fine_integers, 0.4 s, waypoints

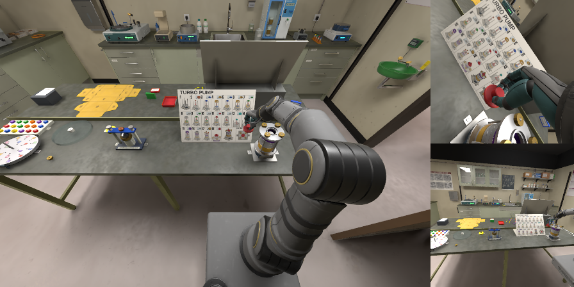R 524 -3 212, 5 2 -100, 94 33 5, 16, tips 13 26 104, 17 56 105, 3 54 104. Base. Head 0 50. Camera 17 159 687, 64 0 -77, 0 -100 0
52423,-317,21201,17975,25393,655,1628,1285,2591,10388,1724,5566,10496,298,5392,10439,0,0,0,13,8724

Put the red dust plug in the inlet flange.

52420,-10258,25154,21394,22479,620,153,1487,4392,9780,1670,4311,10095,359,4935,10271,-2,10,4,19,8723
